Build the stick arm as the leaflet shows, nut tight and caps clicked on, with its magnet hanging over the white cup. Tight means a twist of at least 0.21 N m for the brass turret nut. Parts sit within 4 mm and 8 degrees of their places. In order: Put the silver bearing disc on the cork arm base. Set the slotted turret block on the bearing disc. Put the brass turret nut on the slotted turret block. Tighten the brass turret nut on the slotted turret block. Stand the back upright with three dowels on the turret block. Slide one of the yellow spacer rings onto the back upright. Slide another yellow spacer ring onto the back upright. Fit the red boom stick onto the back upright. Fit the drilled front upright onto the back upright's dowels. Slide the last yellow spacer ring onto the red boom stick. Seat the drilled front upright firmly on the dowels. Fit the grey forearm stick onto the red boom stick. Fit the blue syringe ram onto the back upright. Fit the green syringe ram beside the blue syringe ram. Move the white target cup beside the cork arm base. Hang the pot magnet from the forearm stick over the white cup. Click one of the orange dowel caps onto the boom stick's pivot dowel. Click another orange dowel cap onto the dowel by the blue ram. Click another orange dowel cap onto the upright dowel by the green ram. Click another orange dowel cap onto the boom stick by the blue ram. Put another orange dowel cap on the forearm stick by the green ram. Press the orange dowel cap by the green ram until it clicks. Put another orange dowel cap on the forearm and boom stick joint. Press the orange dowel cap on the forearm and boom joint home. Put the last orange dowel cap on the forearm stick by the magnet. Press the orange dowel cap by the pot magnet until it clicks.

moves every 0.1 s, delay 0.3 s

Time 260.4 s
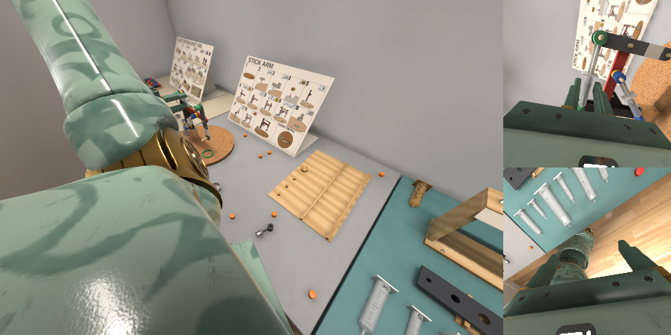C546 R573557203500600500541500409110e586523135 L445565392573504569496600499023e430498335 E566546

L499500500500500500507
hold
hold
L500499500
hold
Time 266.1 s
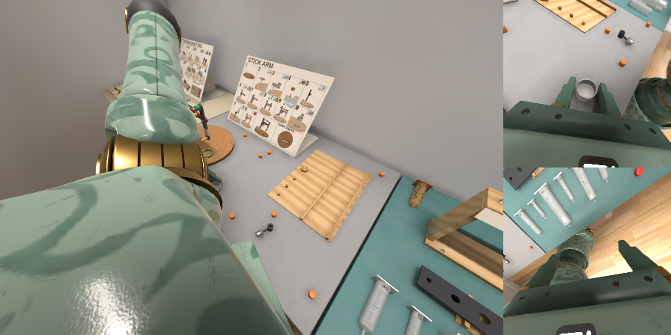C546 R573557203500600500541500409110e586523135 L473614336579556477472500404042e453515356 E566546

L500499499500500500497
L500499500500500500497
hold
L499500500500500500497
L499500500500500500497
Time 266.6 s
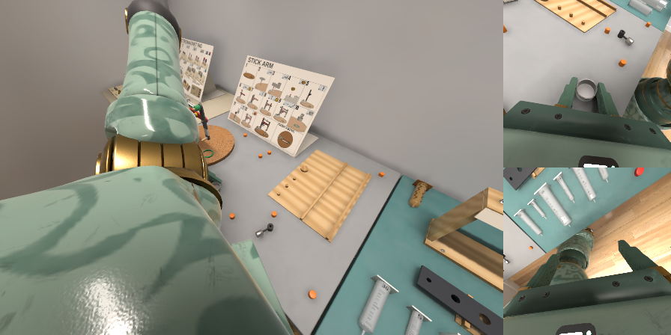C546 R573557203500600500541500409110e586523135 L473614336579556477472499404036e453515356 E566546

L500500500500500500497
L500500499500500500497
L500499499500500500497
L500499500500500500497
L500496500500500500497
L499491500500500500497
L498486501500500500497
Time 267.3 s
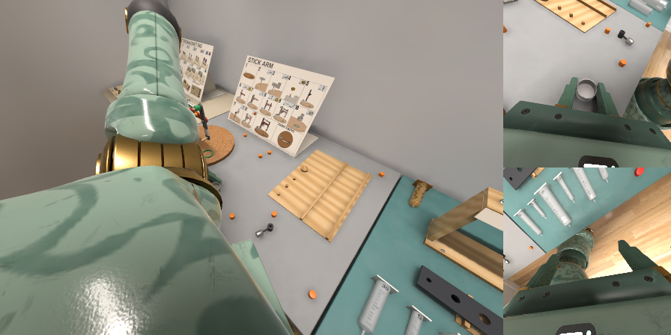C546 R573557203500600500541500409110e586523135 L473614336579556477472499404035e453515356 E566546

L498484503500498500497
L494486509500492501497
L489488515500485502500
L483489521500479503500
L479489526501474504500
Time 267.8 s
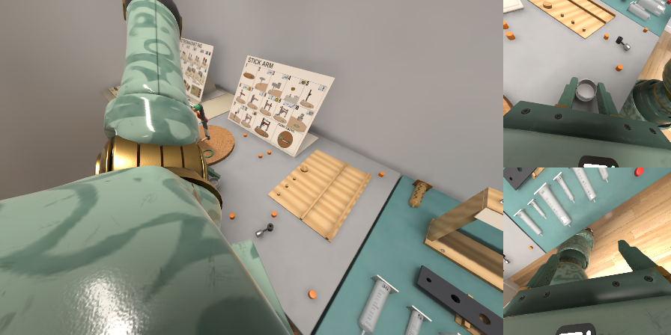C546 R573557203500600500541500409110e586523135 L472608337580557479475499403035e455510355 E566546

L474488532502470504500
L470489535502467503500
L468496537501467502500
L470503538501469502500
L480507535501475500500
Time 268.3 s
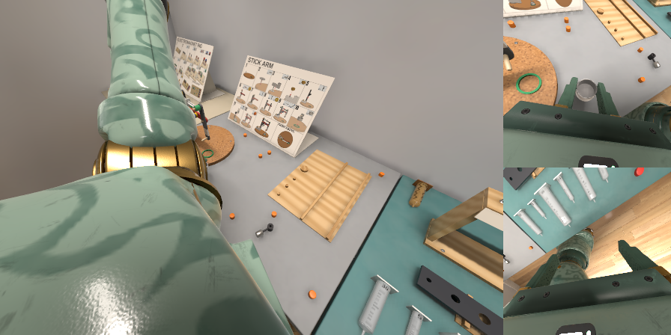C546 R573557203500600500541500409110e586523135 L461601351577562517521500402035e452504351 E566546

L493507531502482498500
L504506526503488496497
L510506521503491496497e497506503
L511505516501493497497
L509504510500495498497
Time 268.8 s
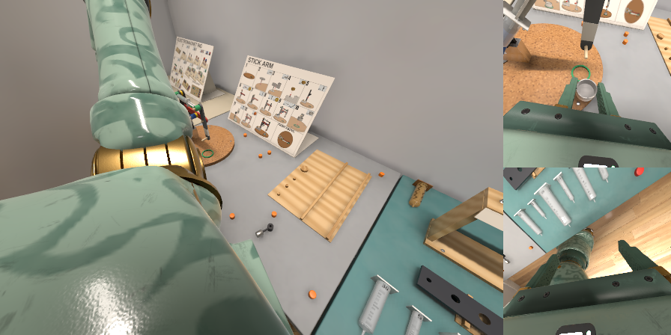C546 R573557203500600500541500409110e586523135 L451603370562560550562501422035e446504348 E566546

L506502504500497498497
L502500501501499499497
L500499500501500500497
L500500500500500500497
L500500500500500500497
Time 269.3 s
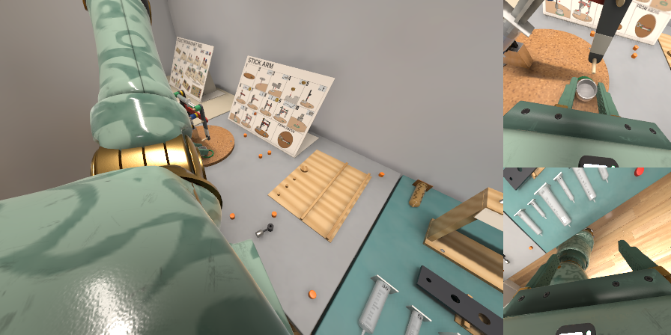C546 R573557203500600500541500409110e586523135 L456606376560557557570498428035e445506349 E566546

L499500499500500500497
L499499499500500500497
L500499500500500500497
L500500500500500500497
L500500501
L506503506
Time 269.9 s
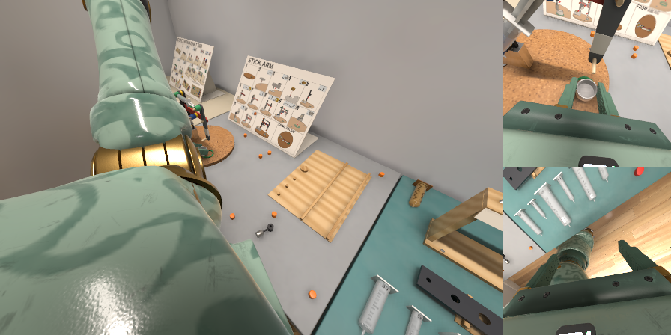C546 R573557203500600500541500409110e586523135 L456605376560556557570499428035e445506349 E566546

L511507511
L509506509500500501500
hold
L500499500500500500497
hold
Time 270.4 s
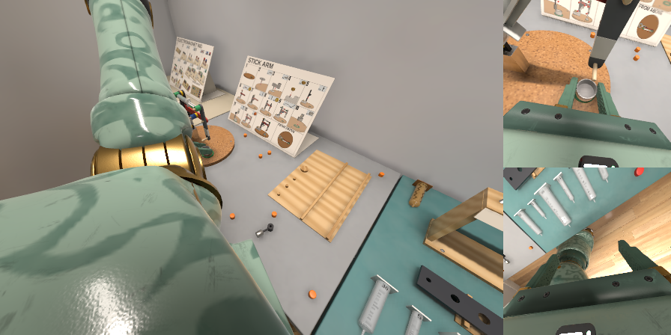C546 R573557203500600500541500409110e586523135 L459608379560556557570499428035e445507349 E566546

hold
L500499500500500500497
L500499499500500500497
L500500499500500500497
L499500500500500500497
hold
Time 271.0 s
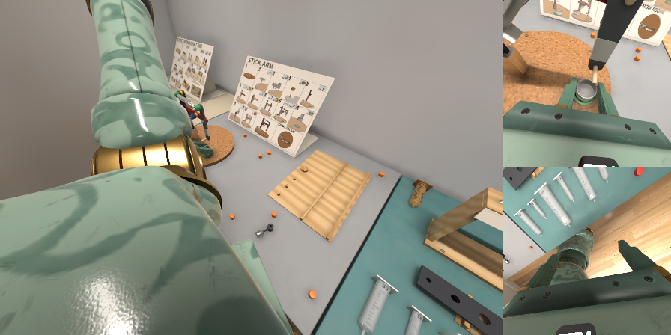C546 R573557203500600500541500409110e586523135 L459608379559557557570499428035e445507349 E566546

L500500500
L500501500
L500502500
L500502500
L499503500
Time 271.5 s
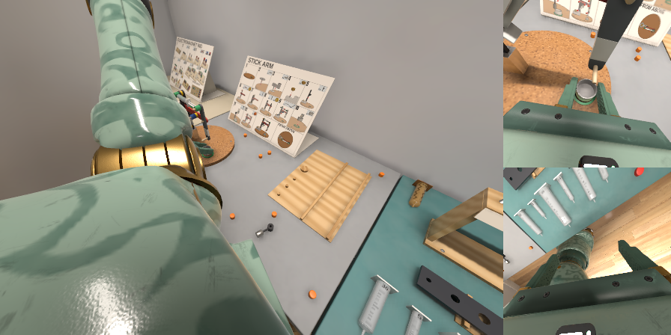C546 R573557203500600500541500409110e586523135 L459608379559557557570499428035e445507350 E566546

L499504500
L500504499
L500503499
L500502500
hold
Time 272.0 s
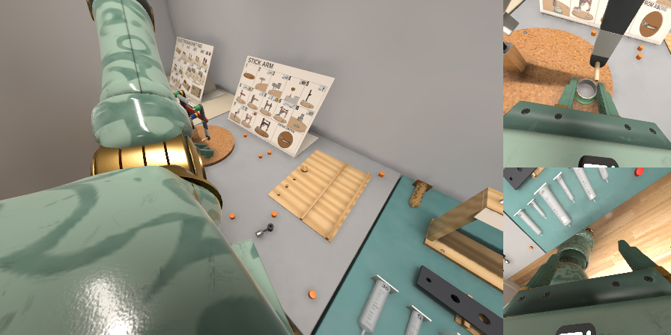C546 R573557203500600500541500409110e586523135 L459610379560557557569499428035e445509350 E566546

L500501500500500500497
L500501500500500500497
L500500500500500500497
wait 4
L500500500500500500516
hold
hold
hold
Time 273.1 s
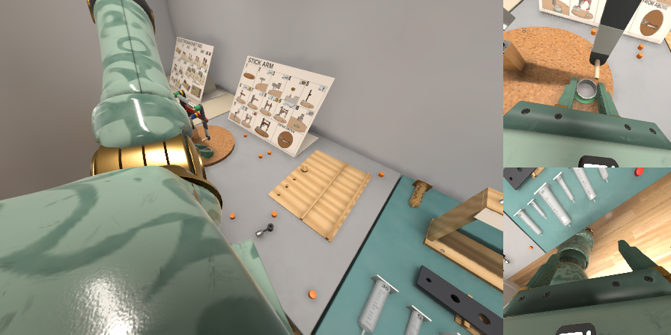C546 R573557203500600500541500409110e586523135 L459610379560557557569499428035e444509350 E566546

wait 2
L499497500
L499493500
L498491499501500500500
L497490497502500500500
L495490495507500499500
L493491490511501499500
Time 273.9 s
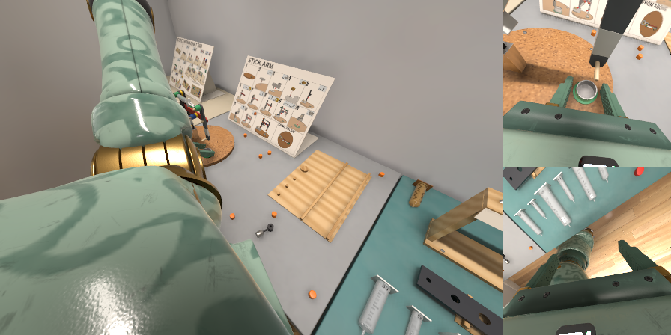C546 R573557203500600500541500409110e586523135 L459610379560557557569499428051e445508350 E566546

L495495480511502498500
L500498472509502497497
L511498471508502495497
L522496476508503493497
L532493487511502490500
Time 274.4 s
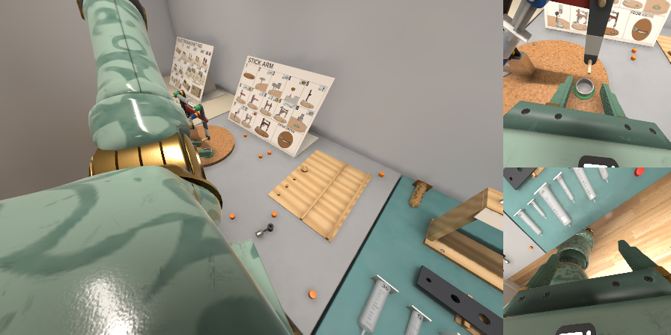C546 R573557203500600500541500409110e586523135 L456605374561548563569508428051e441509349 E566546

L540490500514500488497
L545486517518495487500
L548482532519489488497
L545485541515481491500
L539491545508474494497
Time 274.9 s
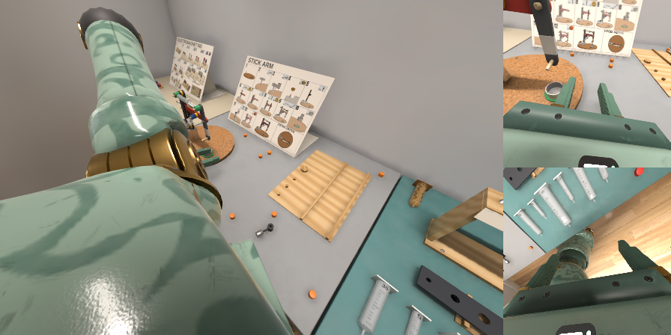C546 R573557203500600500541500409110e586523135 L470602365568525569569512428042e435519350 E566546

L529501541498469499500
L519509533489468503497
L513514521482471506500
L510516510477475508500
L507514499473478508500
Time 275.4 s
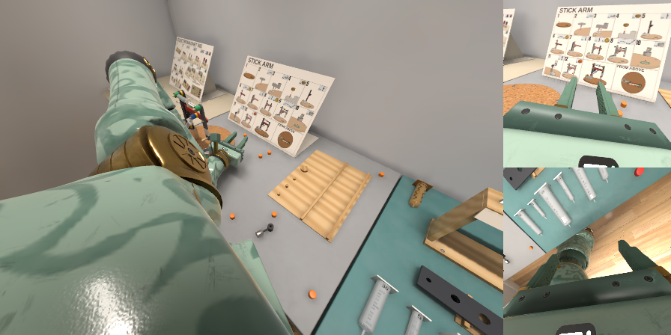C546 R573557203500600500541500409110e586523135 L492596386537502593592515463036e435536353 E566546

L504510492471480507500
L502505484469483507500
L500501477468486506500
L498496467468490504500
L496492460469494503500
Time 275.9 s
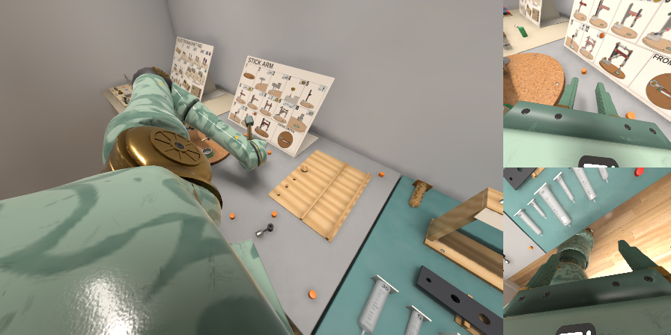C546 R573557203500600500541500409110e586523135 L497603391491544589598522500033e441543357 E566546

L495490460475498502500
L496491464481501501500
L497493473488502501500
L497496483493502501500
L497499492
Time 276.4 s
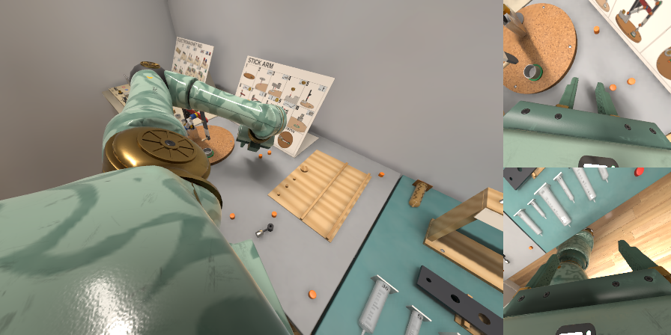C546 R573557203500600500541500409110e586523135 L496601373475582551595530499033e441540357 E566546

L499499498
hold
hold
L499500500
B498493500
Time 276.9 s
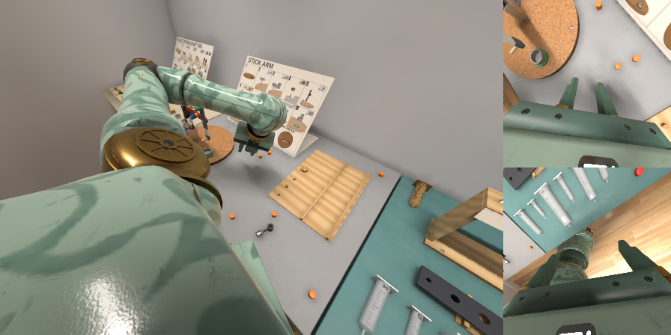C546 R573557203500600500541500409110e586523135 L495599365475588542595531492033e439539356 E566546

B494481501
B491470501
B490463501
B489460501
B489463501
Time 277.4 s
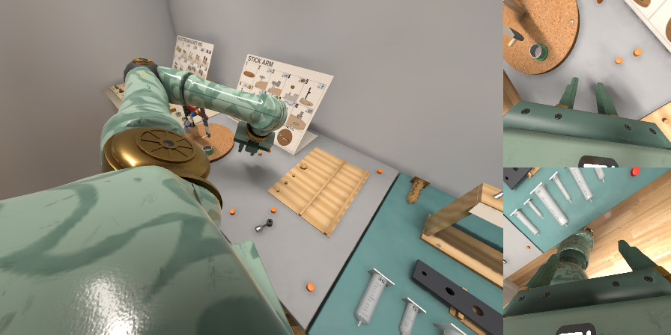C546 R573557203500600500541500409110e585523136 L495599364475588541595531492033e439539357 E566546

B492472501
B496483501
hold
hold
L499500500
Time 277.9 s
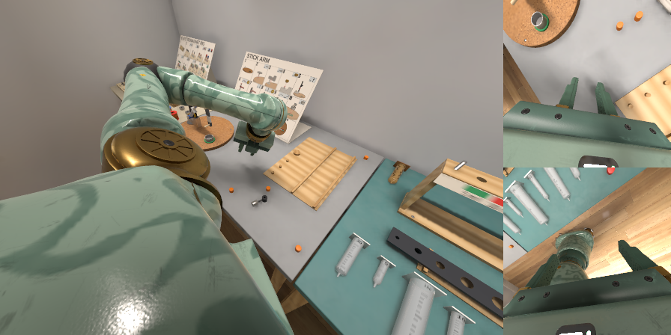C546 R573557203500600501541501409110e586523137 L495598365475587542595531492033e439539358 E566546

hold
hold
hold
hold
hold
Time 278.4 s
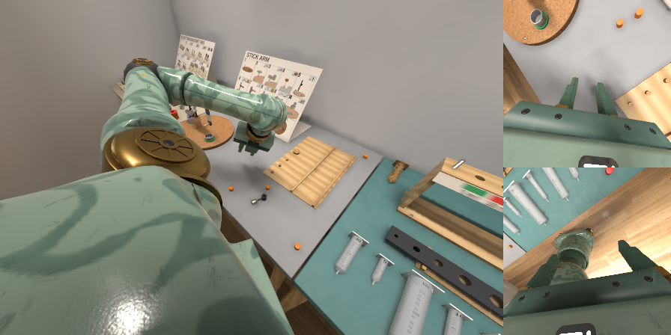C546 R573557203500600500541500409110e586523135 L495599365475588542595531492033e439539356 E566546

hold
L503503501496499500500
L507506501493499501500
L510506496491501501500
L512505487488504500500
L515505473484508498500
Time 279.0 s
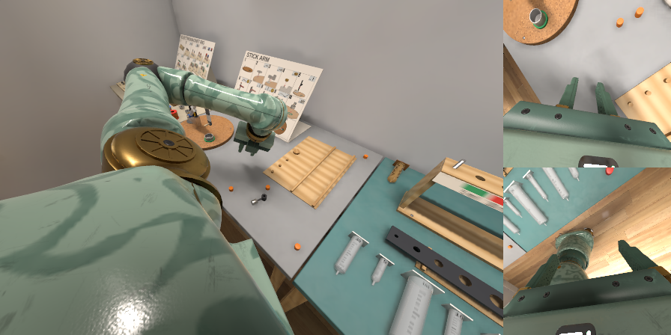C546 R573557203500600500541500409110e586523135 L496599365475588539595531492033e440539356 E566546

L517505461480511497500
L519504454476513496500
L520502451475514495500
L518501454477513495500
L515502460480512496500
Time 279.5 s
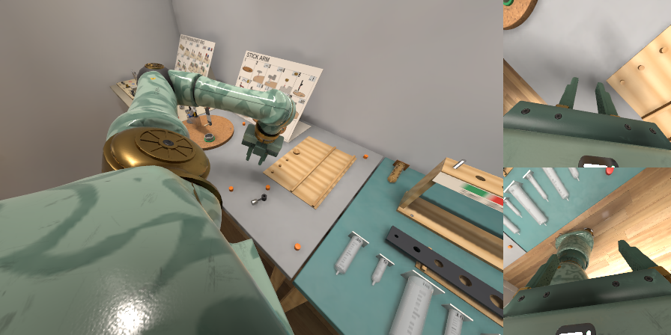C546 R573557203500600500541500409110e586523135 L503603354479596518593526474033e444542358 E566546

L508504469484510497500
L502505477489507498500
L497504483494505499500
L495503489497504500500
L497502494
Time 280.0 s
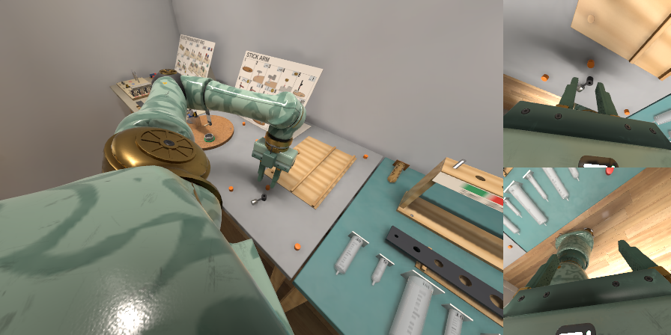C546 R573557203500600500541500409110e586523135 L511604332485598484585504447033e450545360 E566546

hold
hold
hold
hold
hold
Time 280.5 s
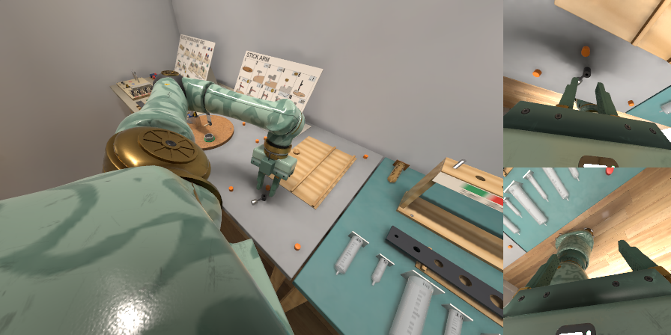C546 R573557203500600500541500409110e586523135 L510606327485596479582500442033e450546360 E566546

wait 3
L498507500501501499500
L496515500501502498500
L497517500
L499514500
L500510500
L500507500
L499506500
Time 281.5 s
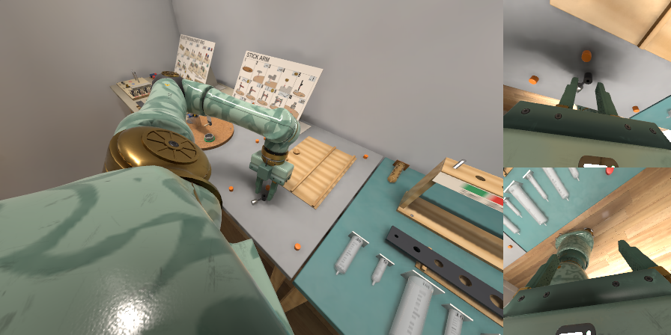C546 R573557203500600500541500409110e586523135 L510612327486597480581499441033e450546360 E566546

L499504500
hold
L500500500
L500500500501500500467
hold
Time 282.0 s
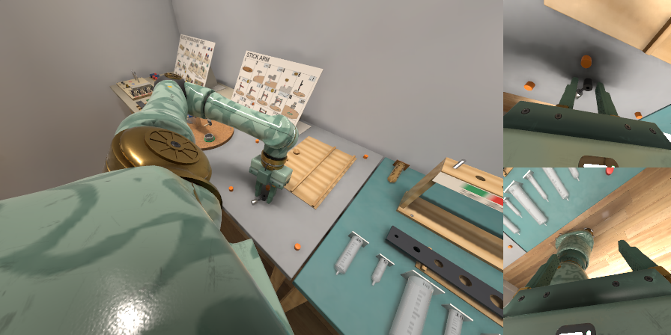C546 R573557203500600500541500409110e586523135 L509616327486597480581499441033e450547360 E566546

hold
hold
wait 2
L500495499
L499491500
L499487501
